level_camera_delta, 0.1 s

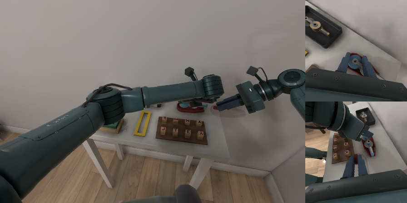R 260 353 385, -77 62 14, 18 0 98, 11. L 142 387 468, -15 75 64, 98 1 22, 34. Base. Head 12 41. Camera 440, 0 65 76, 100 0 0

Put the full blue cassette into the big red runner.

R500500500500500500489 L501505503499500499466 B500500500
